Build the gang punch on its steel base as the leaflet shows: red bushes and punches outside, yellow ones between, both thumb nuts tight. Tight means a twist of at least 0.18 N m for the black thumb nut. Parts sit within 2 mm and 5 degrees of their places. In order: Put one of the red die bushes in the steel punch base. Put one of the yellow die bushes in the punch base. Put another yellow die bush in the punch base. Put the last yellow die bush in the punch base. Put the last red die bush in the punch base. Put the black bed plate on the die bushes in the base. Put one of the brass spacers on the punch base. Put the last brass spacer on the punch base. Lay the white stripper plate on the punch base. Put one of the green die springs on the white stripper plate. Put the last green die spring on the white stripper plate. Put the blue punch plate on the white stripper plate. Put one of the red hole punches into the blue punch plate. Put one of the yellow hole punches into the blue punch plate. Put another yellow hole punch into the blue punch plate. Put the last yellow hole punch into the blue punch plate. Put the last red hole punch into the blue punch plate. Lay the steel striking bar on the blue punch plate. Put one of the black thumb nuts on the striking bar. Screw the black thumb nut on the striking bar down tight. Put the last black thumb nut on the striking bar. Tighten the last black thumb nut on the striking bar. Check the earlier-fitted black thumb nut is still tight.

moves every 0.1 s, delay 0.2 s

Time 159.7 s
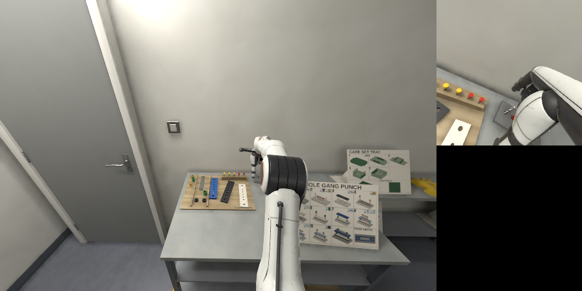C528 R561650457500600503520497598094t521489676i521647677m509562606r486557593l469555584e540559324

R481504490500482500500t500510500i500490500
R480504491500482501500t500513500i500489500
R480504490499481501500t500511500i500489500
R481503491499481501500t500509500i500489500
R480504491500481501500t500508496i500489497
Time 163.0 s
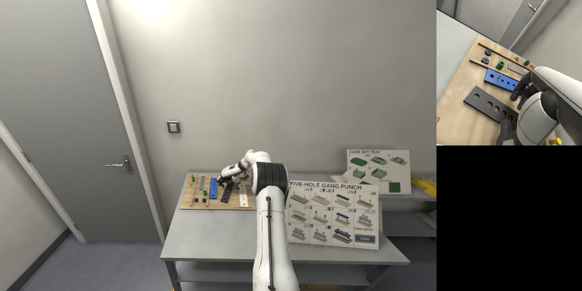C528 R518679438500600500405500531030t523531657i523603658m509562606r486557593l469555584e538574338

R500512500
R500509499
R500507499
R500506499
R500505499
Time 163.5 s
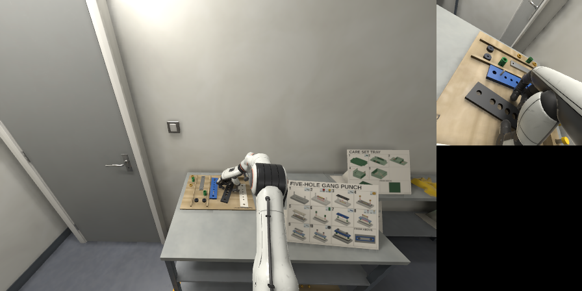C528 R518684438500600500405500531030t523531657i523603658m509562606r486557593l469555584e539576340

R500504499
R500504499
R500504499
R500504499
hold
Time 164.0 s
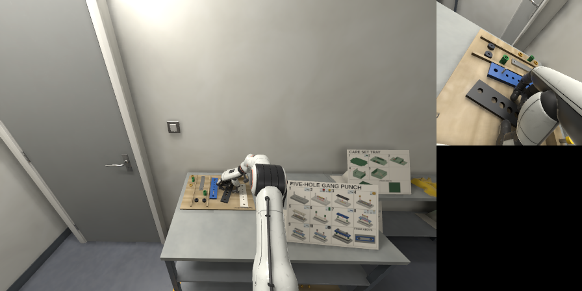C528 R518686439500600500405500531030t523531656i523602657m509562606r486557593l469555584e539577341

Ri499500502
hold
Rt501503499i500497500
Rt501506498i500496499
R502504498500500499500i501496499
R502503498t500498501i500499500
Rt500505500i501492498m500500498r500500499l501500499
Rt501513497i502485495m500499495r500500496l501501496
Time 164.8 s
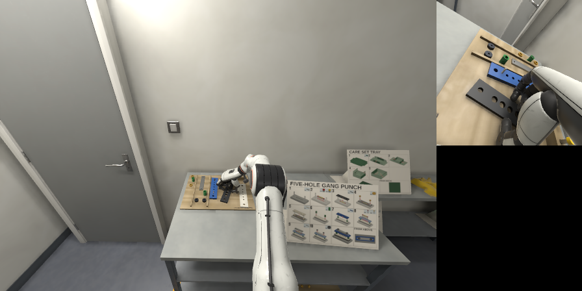C528 R517687439499600500405499531025t523534655i523600656m509562606r486557593l469555584e539577341

Rt501519494i503481492
Ri503482493m500500495r500500496l501501496
Rt502521493i503480493m500500495r500500496l501501497
Rm500500496r500501496l501501497
Rm500500496r500501496l500501497
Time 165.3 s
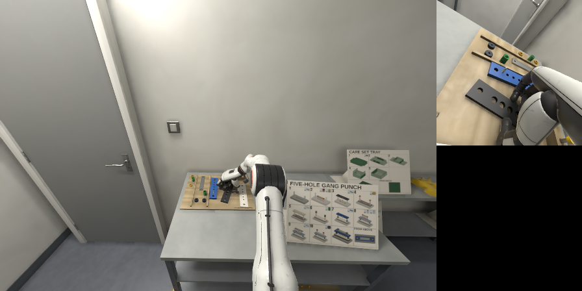C528 R518687439500600500405500531023t523535655i524597655m509561599r486557588l470557579e539577341

Rm500500496r500501496l500501497
Rm500500496r500501496l500501497
Rm500501496r500501496l500501497
hold
Rm500502498r499502498
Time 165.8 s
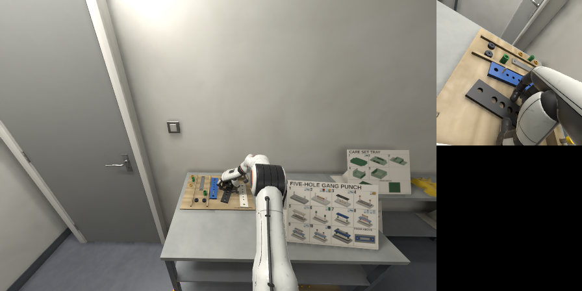C528 R518687439500600500405500531023t523535655i524597656m509561592r486559582l470559574e539577341

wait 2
R500499498
R500496498
R500494499
R500492499
R500489499
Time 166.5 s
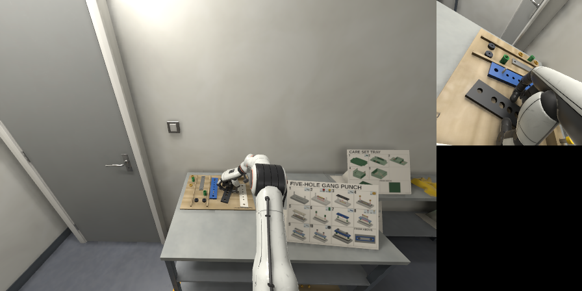C528 R518686438500600500405500531024t523535655i524597656m509563589r486560580l469559573e539577340

R500486499
R500481499
R500480499
R500483499
R500486499
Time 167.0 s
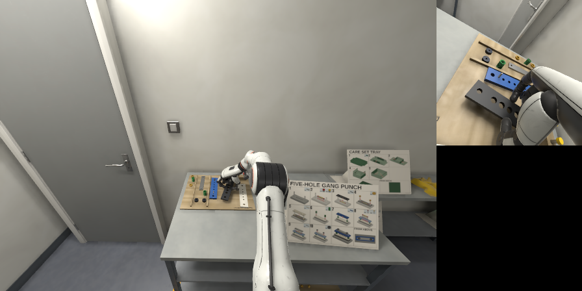C528 R518679438500600500405500531024t523535655i524597656m509563589r486560580l469559573e538574339

hold
R500497499
hold
hold
R504490500500502500500
